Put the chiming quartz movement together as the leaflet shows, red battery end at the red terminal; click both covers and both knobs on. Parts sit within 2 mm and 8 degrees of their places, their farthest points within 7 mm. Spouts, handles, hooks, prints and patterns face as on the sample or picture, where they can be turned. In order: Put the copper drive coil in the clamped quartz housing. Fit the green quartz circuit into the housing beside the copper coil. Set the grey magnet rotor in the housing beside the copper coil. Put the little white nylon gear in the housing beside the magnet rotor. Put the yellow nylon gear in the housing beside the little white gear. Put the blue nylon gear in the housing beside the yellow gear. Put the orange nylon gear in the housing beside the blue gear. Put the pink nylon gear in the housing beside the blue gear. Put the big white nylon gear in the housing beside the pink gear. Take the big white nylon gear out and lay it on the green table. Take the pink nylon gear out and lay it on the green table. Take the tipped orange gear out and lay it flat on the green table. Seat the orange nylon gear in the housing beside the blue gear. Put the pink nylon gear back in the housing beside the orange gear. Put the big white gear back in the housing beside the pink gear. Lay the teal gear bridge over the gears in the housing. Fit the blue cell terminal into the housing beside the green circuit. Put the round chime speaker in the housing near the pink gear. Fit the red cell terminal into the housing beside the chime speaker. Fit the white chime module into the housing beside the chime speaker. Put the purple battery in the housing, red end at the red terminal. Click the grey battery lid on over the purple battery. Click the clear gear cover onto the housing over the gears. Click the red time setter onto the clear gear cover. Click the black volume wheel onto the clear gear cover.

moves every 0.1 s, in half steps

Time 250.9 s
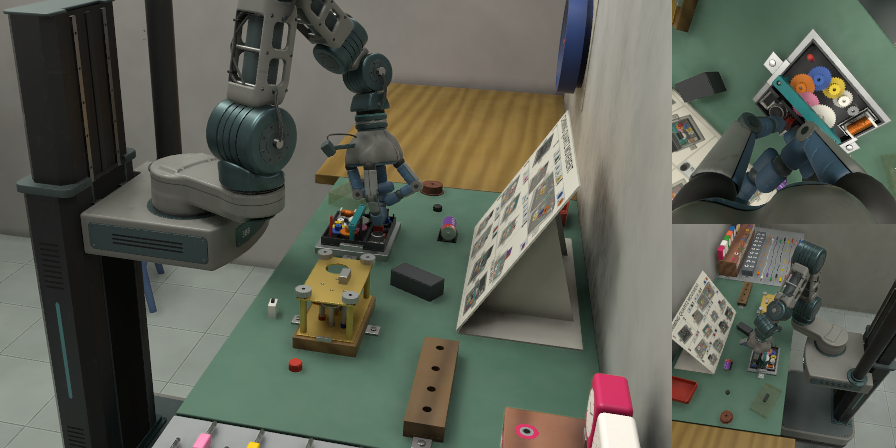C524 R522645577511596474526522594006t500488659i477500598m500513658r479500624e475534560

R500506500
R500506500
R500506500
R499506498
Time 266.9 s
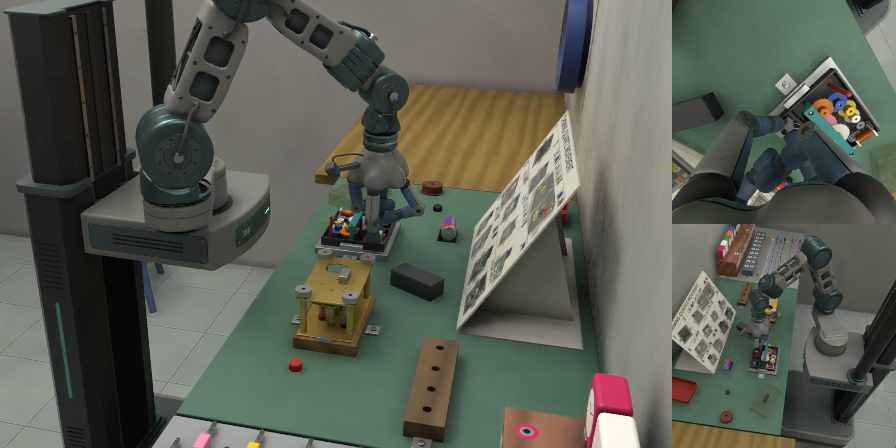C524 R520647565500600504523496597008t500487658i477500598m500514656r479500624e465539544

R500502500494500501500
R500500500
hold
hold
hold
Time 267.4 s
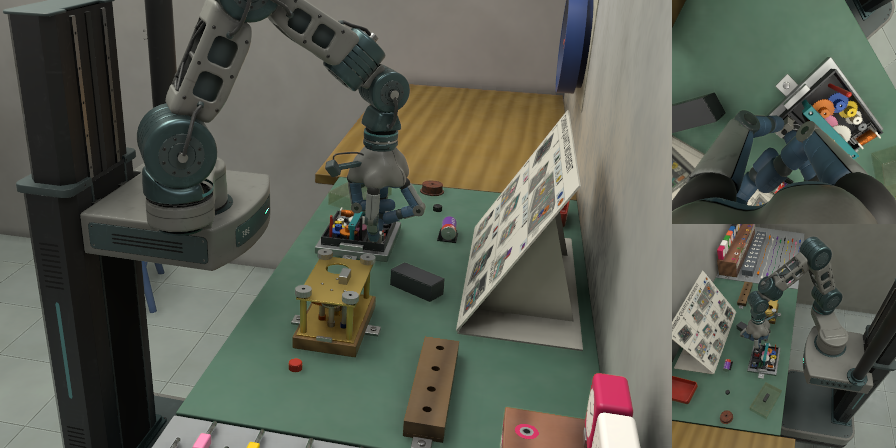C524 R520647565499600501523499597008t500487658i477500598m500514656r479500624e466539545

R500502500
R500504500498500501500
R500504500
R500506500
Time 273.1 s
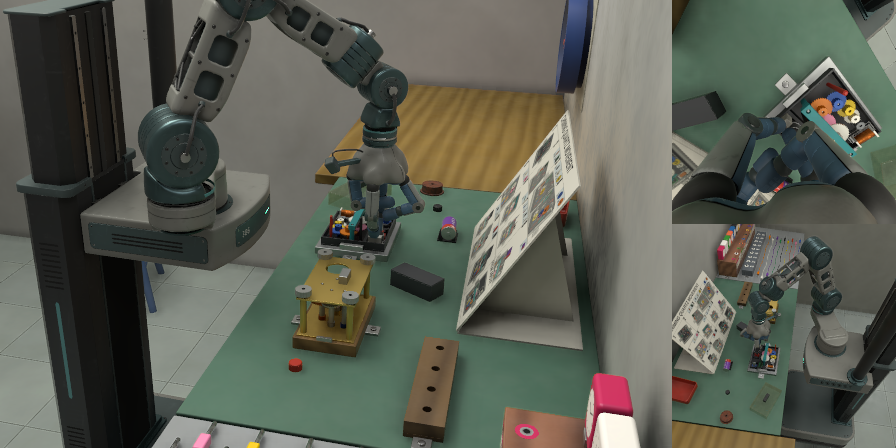C524 R520646566500600500523500597000t500490658i477500598m500509657r479500624e465539545

R500504500
R500506500
R500508500
R500508500t500501500
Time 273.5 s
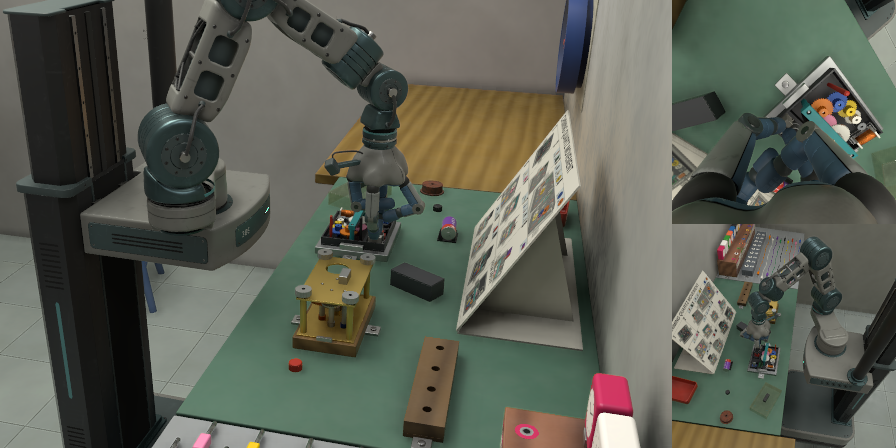C524 R520647566500600500523500597000t500490658i477500598m500510657r479500624e466539545

R500508500
R500508500t500501499e497508502
hold
R500502500t500502499
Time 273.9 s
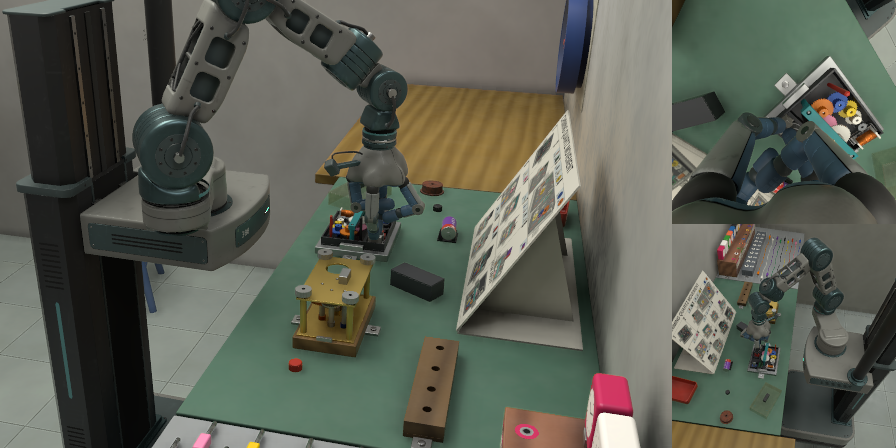C524 R520647566500600500523500597001t500490657i477500598m500510657r479500624e465540545

R502500499
R500496500
R500494500
R500496500t500500501
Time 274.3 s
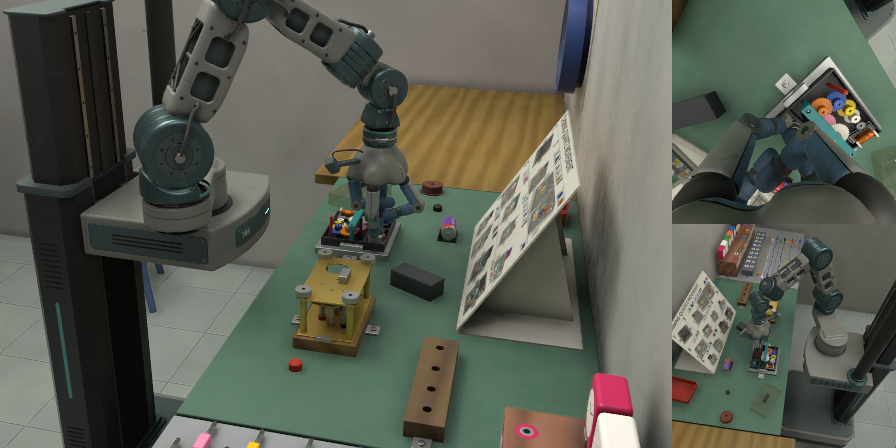C524 R520646566500600500523500597000t500491657i477500598m500510658r479500624e465540545

Rt500499501
Rm500498499
hold
Rt500500499m500499500
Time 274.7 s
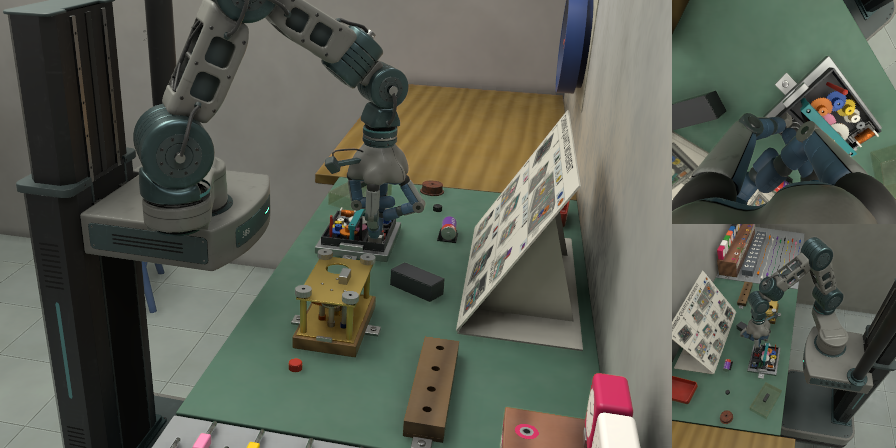C524 R520646566500600500523500597001t500490658i477500598m500509657r479500624e465540545

Rt500492499m500507500
hold
Rm500507500
Rm500504500
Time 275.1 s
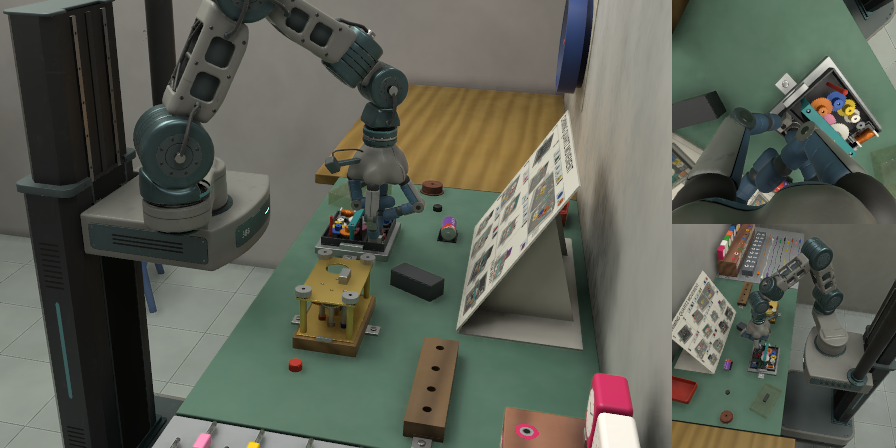C524 R520646566500600500523500597015t500482657i477500598m500516657r479500624e465540545

hold
hold
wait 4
R500488500500506500500
R503474501500514500500
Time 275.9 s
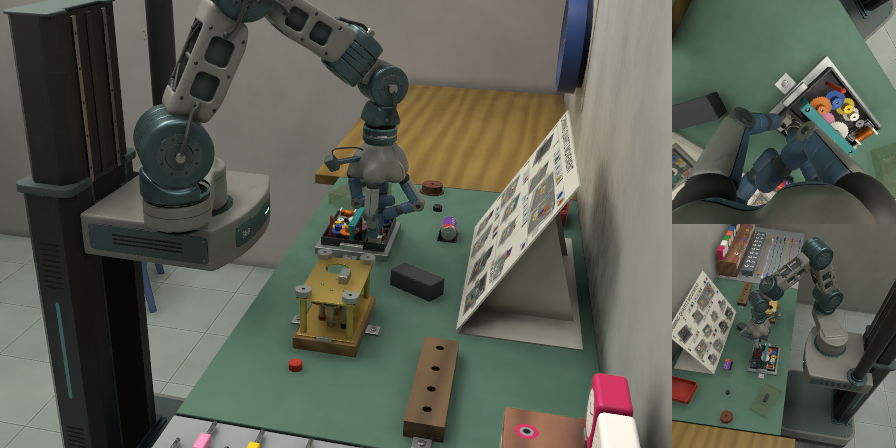C524 R520644566500600500526500597017t500482657i477500598m500518657r479500624e464539545

R516468507502524499500
R528468514500534500500
R543476524500546500500
R550486532500556500500
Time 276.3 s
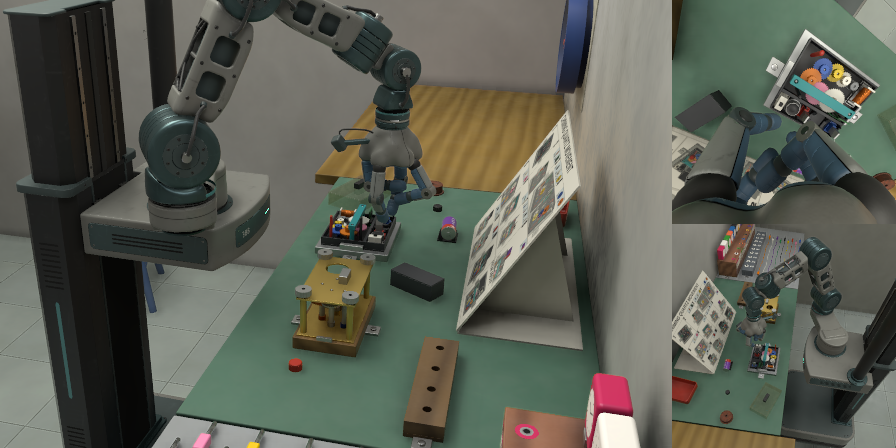C524 R527638569500600500551500586017t500482657i477500598m500518657r479500624e466539545

R551496538500560500500
R548504537500562500500
R547508538500564500500
R546510536500564500500
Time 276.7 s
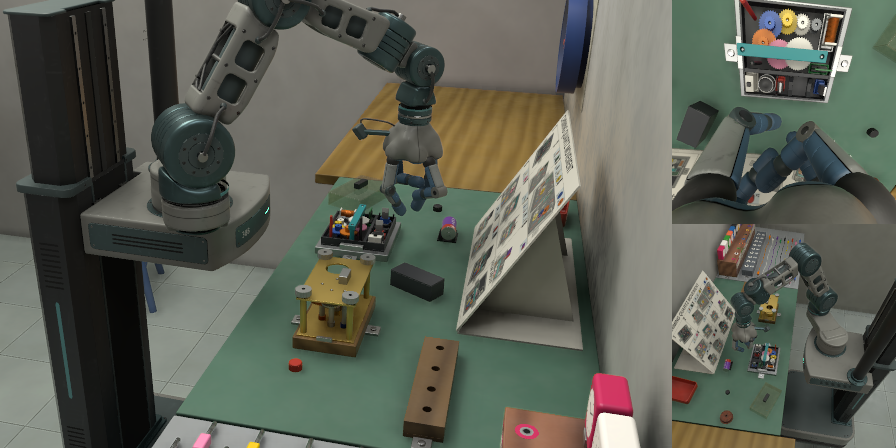C524 R537639577499600500584501555017t500482657i477500598m500518657r479500624e476543550

R546512534500562500500
R548512533501562497500e543528524
R550512532501562497500
R552514531499558498500
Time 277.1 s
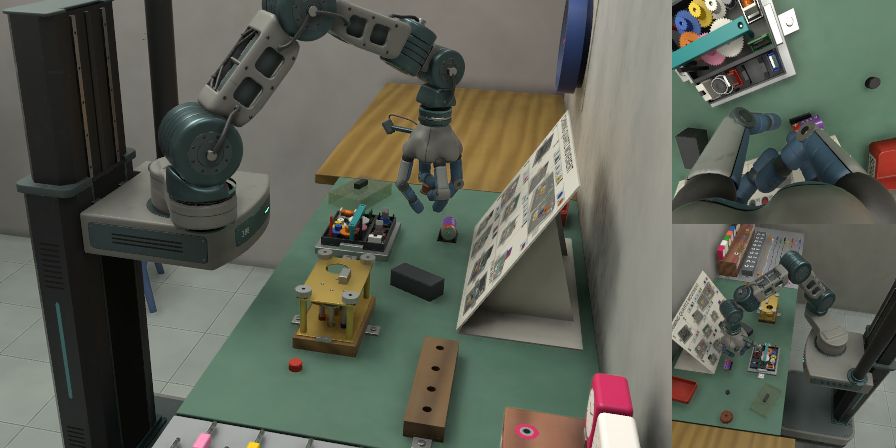C524 R547642584500600500599500513017t500482657i477500598m500518657r479500624e486548555

R551516529500550500500
R544516526502540499500
R531512519502528499500
R521512513499518498500
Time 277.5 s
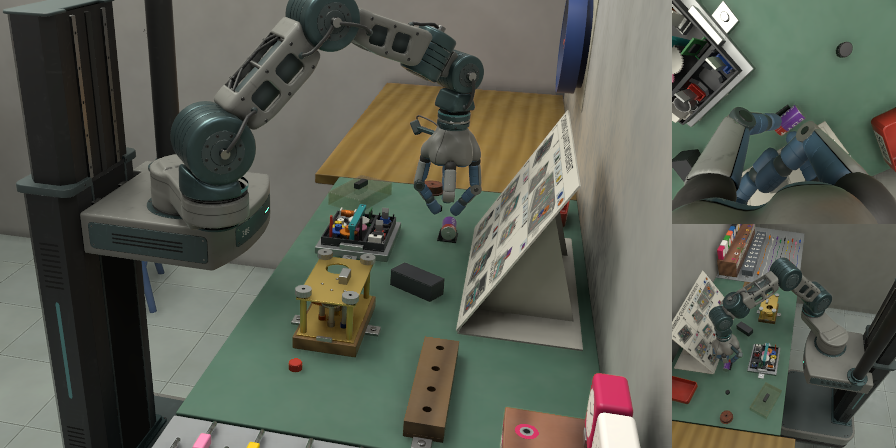C524 R556645589499600500599501487017t500482657i477500598m500518657r479500624e495552559

R513510507499510498500
hold
hold
hold
hold
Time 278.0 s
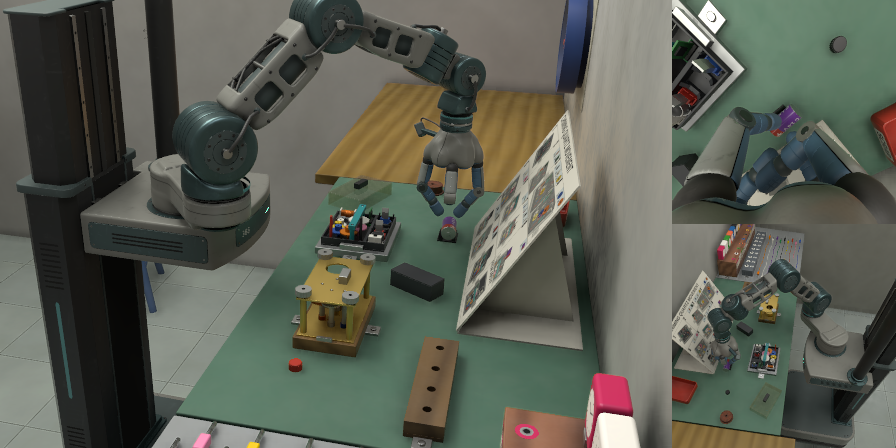C524 R557646589500600500599500484017t500482657i477500598m500518657r479500624e496553560

Rt500492500m500508499
hold
Rm500509500
hold
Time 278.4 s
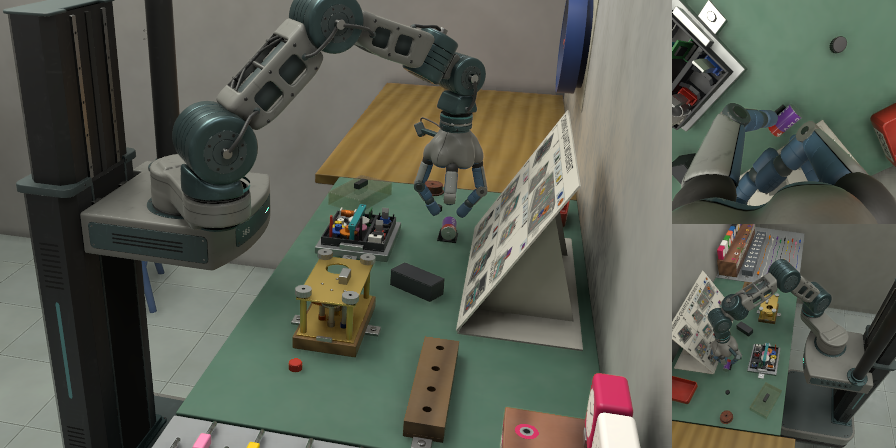C524 R557646589500600500599500484032t500474657i477500598m500525657r479500624e496553560

hold
hold
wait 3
R501508497
R503518496503500501500
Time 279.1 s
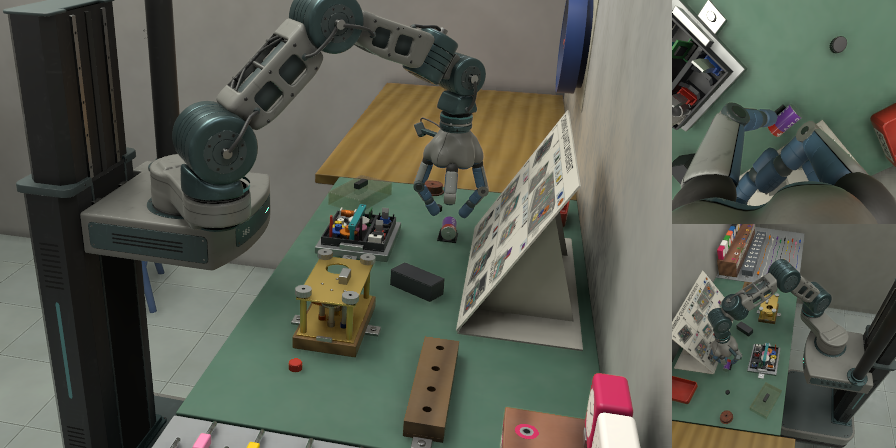C524 R557646589500600500599500484035t500474657i477500598m500528657r479500624e496553560

R503528496503498501500
R503532498503498501500
R500530500503498501500
R501522502503498501500
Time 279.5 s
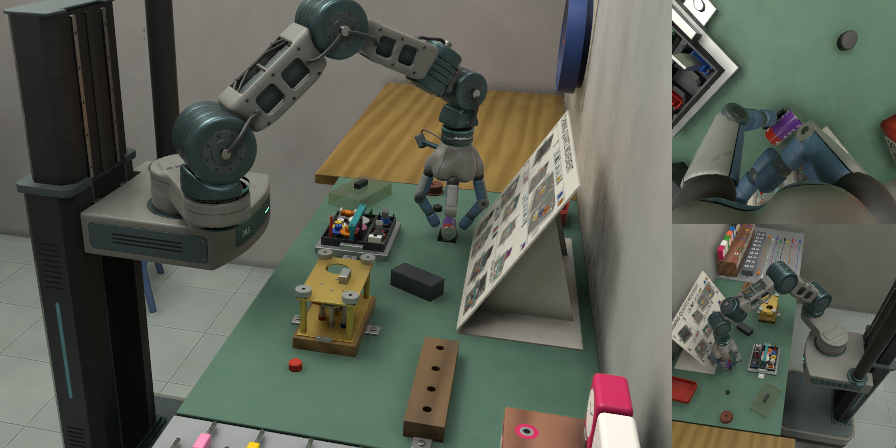C524 R557652589499600502599501485035t500474657i477500598m500528657r479500624e499556560

R500512500
R500506500
hold
hold
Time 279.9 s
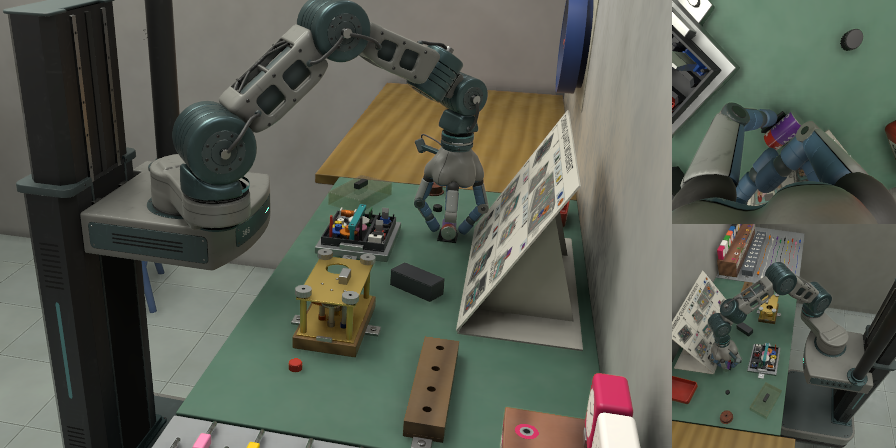C524 R557654589499600502599501486035t500474657i477500598m500528657r479500624e499557560

hold
Rt500506500m500494500
hold
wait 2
Rt500502500m500497500
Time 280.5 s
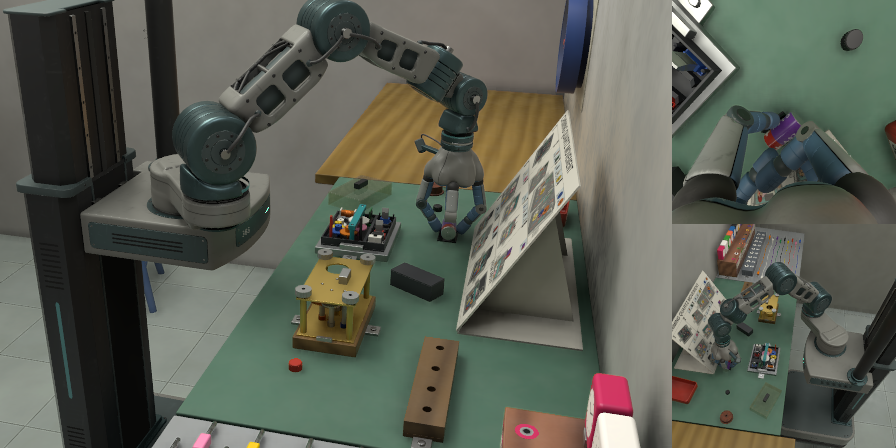C524 R557654589499600502599501486025t500479658i477500598m500523658r479500624e499557560

Rt500503500m500496500
Rt500504499m500495499
Rt500504498m500494499
Rt500505498m500493497
Rt500504497
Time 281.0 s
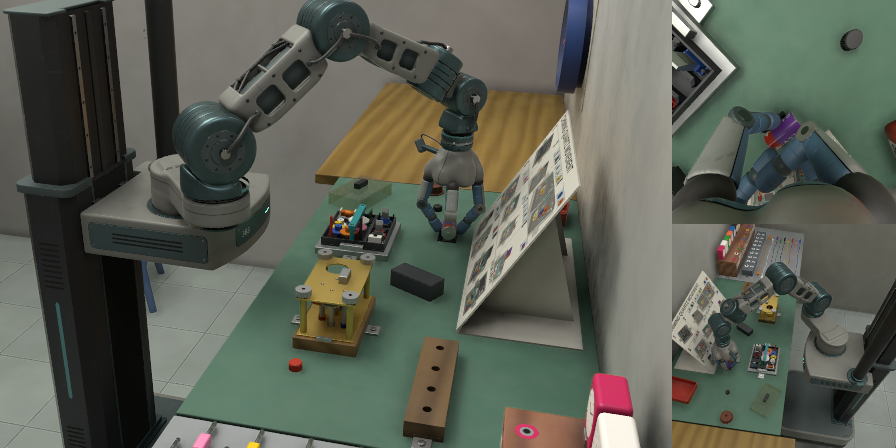C524 R557654589499600502599501486023t500480658i477500598m500523659r479500624e499556560

hold
hold
R497488499499500503500
R492476498500502504500
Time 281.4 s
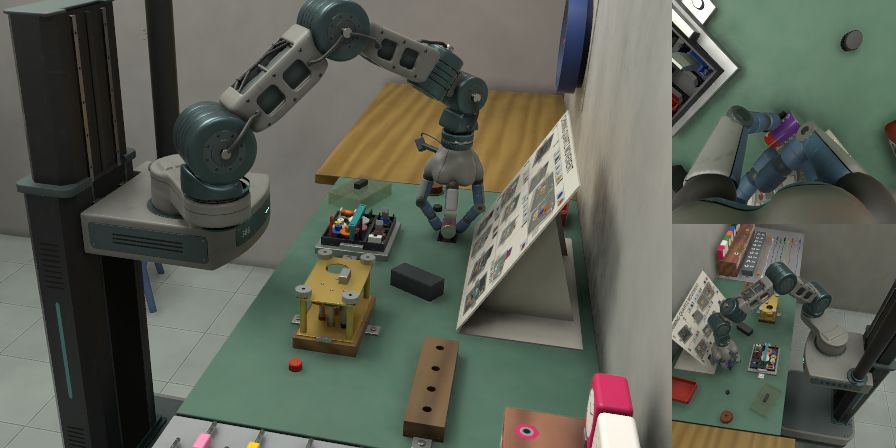C524 R557652589498600502599502485024t500480657i477500598m500523658r479500624e499556560

R476466495501502506500
R457464490501504511500
R436464488502504515500
R424468488501506518500e466478476
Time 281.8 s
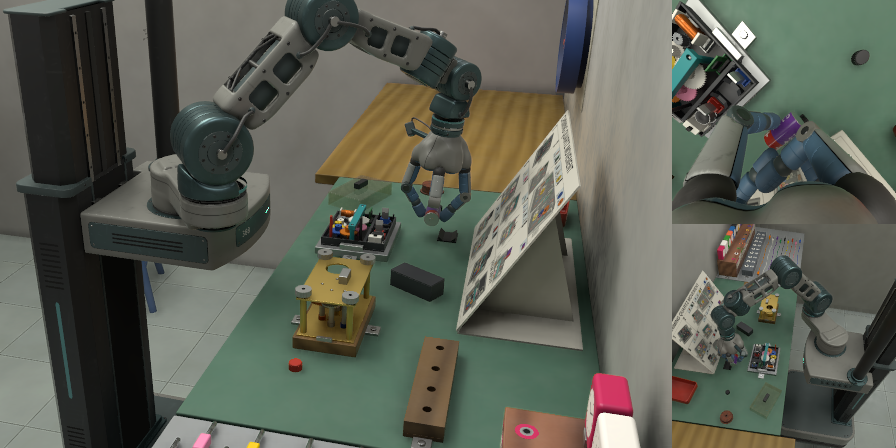C524 R546645587490599503598510483024t500480657i477500598m500523658r479500624e494552557

R419474486502506520500e463480475
R420480488504506519500e468482476
R426486491503506517500e471484482
R437488494503504514500
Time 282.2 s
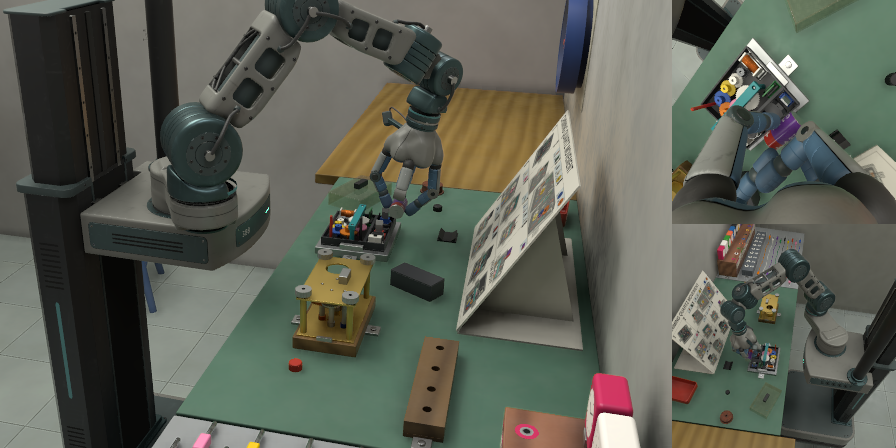C524 R530641585479598505595522479024t500480657i477500598m500523658r479500624e487548552

R454494496501502511500
R473502497501502506500
R488504500
R495502498501500502500
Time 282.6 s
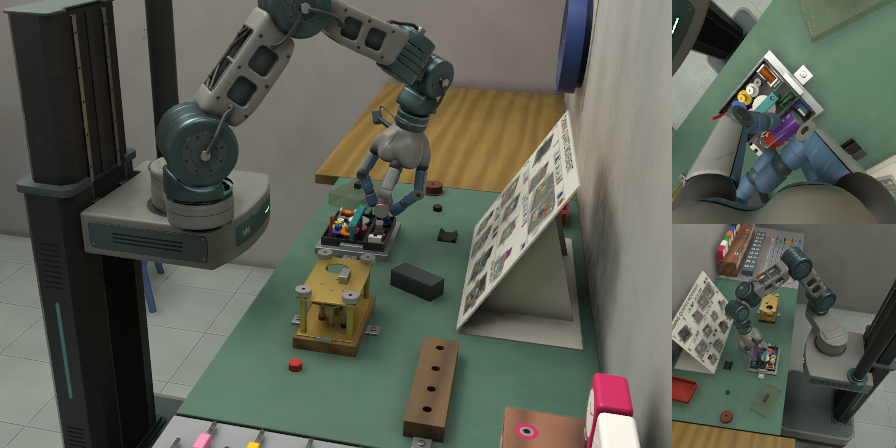C524 R525641584476597507594525478024t500480657i477500598m500523658r479500624e484546551

R500502500
hold
hold
hold
R500500500
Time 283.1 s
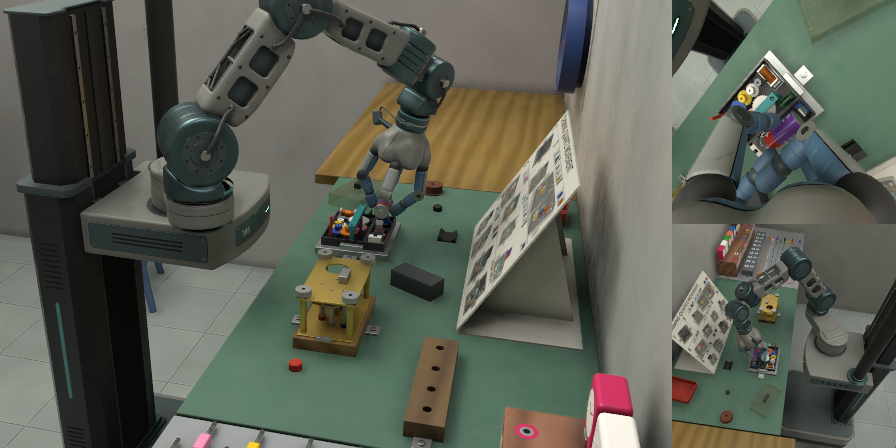C524 R525642584475597507594525478024t500480657i477500598m500523658r479500624e485546551

R500502500498500501500
R500506500
R500510500
R500512500
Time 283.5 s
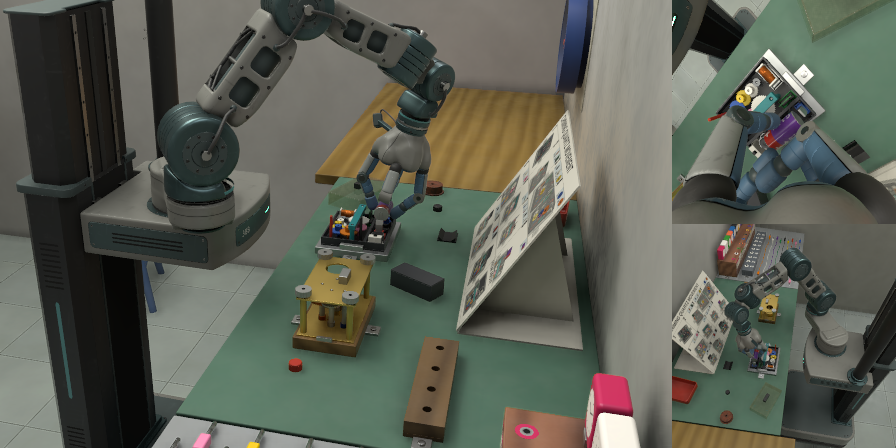C524 R525643584475597506594526478024t500480657i477500598m500523658r479500624e485547551

R500510500
R500508500
R500508500
R500506500
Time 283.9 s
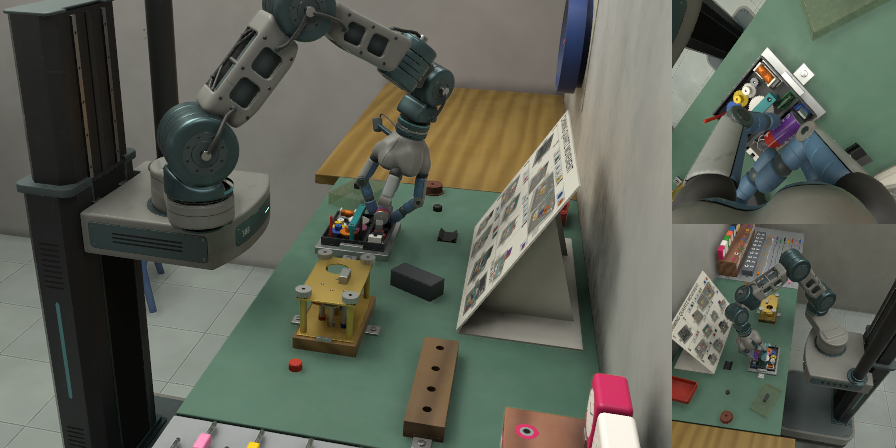C524 R525645584475597506594526478024t500480657i477500598m500523658r479500624e486547552

R500506500
R500504500
R500504500
hold
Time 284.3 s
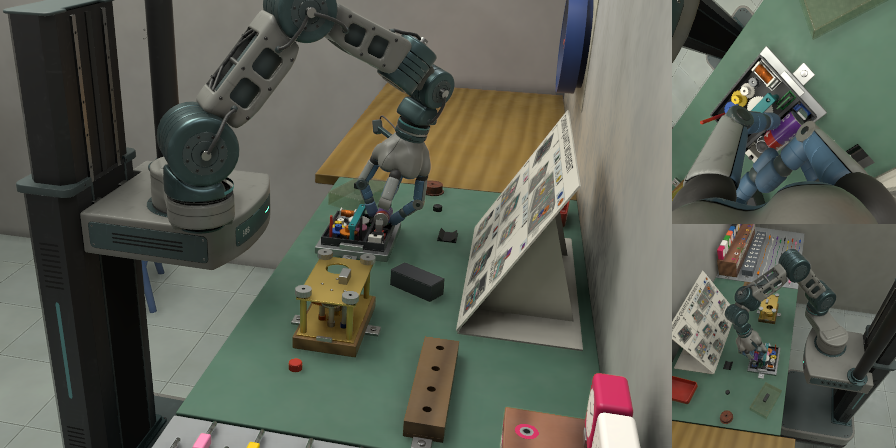C524 R525646584475597506594526478023t500480657i477500598m500523658r479500624e486548552

R500502500
hold
hold
hold
Rt500496500m500504500
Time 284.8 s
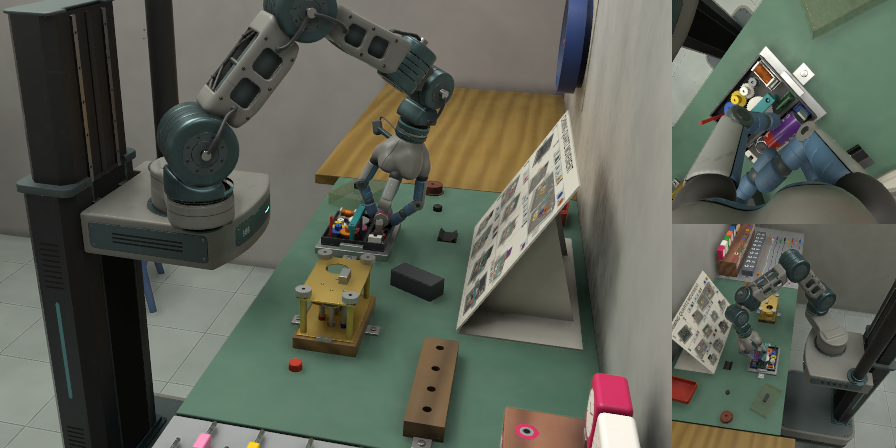C524 R525647584475597506594526478024t500480657i477500598m500523658r479500624e486548552

Rt500494500m500506500
Rt500493500m500507500
Rt500498500m500502500
Rt500501501m500499500
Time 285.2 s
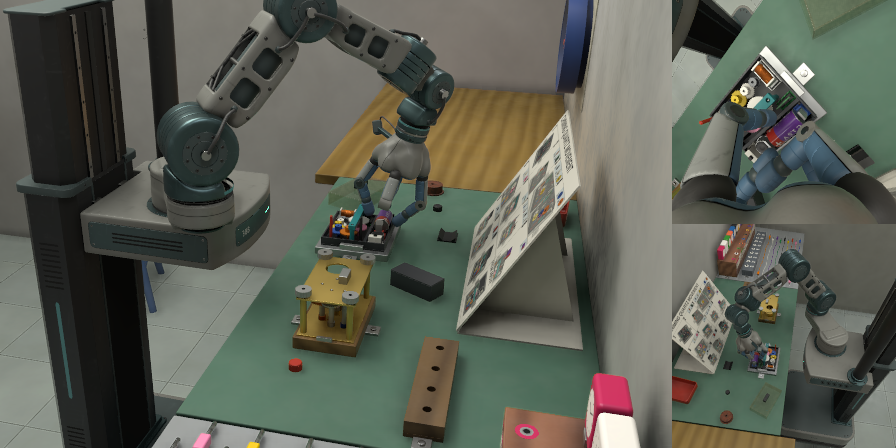C524 R525646584475597506594526478035t500474657i477500598m500528658r479500624e486548552

hold
Rm500498499
hold
hold
R499496498499510498500
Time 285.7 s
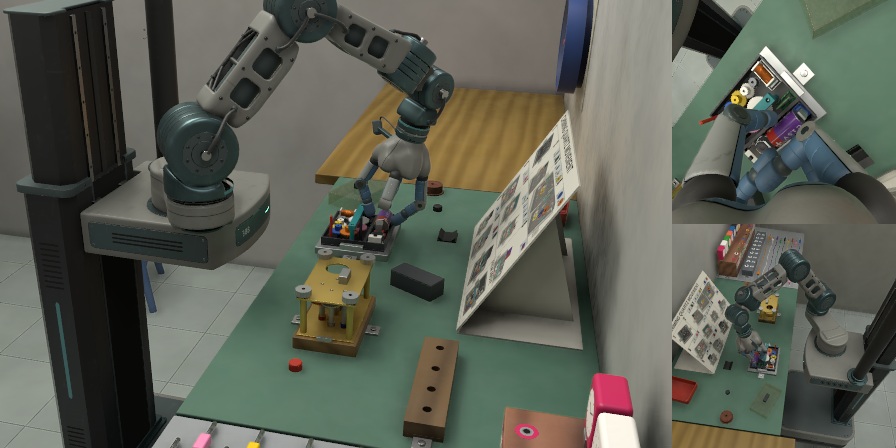C524 R525646584475597506594526477031t500476658i477500598m500526657r479500624e486548552

R499490498500520496500
R497486499499534494500
R497484499497544495500
R497482499496554493500
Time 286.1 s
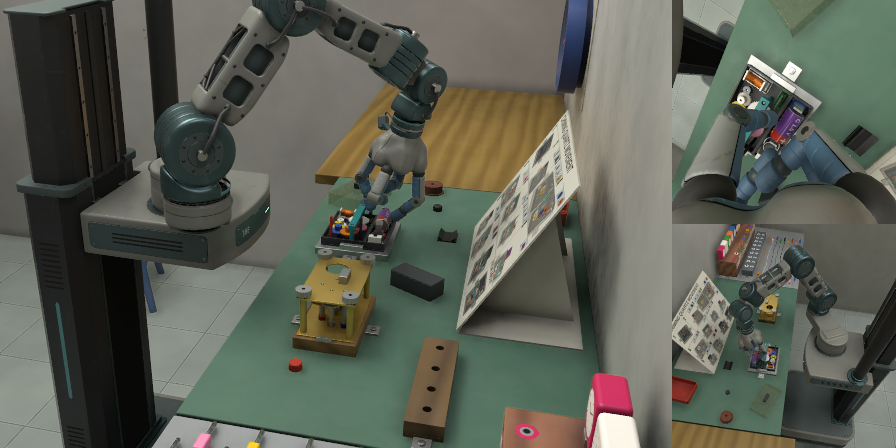C524 R525644584481598510586521453031t500476658i477500598m500526657r479500624e482545550

R496482497495558491500
R494484497493560492500
R494486497492560493500
R496486497493560495500e462490494
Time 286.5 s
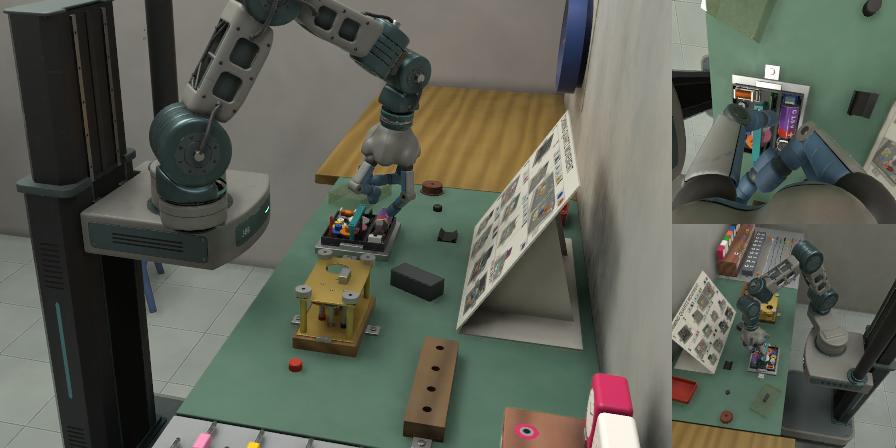C524 R524640584492599511558514420031t500476658i477500598m500526657r479500624e474541548

R496484497493558495500
R497484499491558496500
R498486501489560497500
R503494505490560499500
